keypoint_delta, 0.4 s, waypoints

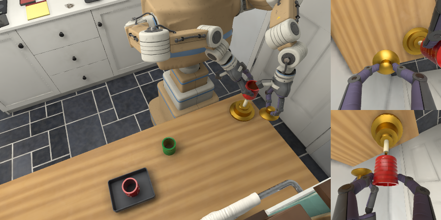R 323 686 572, 68 71 -19, 27 0 96, 51, tips 0 -34 145, 0 33 146. L 378 696 468, 1 98 -20, -8 20 98, 24, tips 0 21 145, 0 -20 145. Base. Camera 860, -4 82 56, 100 5 0

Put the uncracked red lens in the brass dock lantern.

R500536498505500515496500486t500525493i500463487 L500499500501498486499504514t500470486i500544472 B500500500
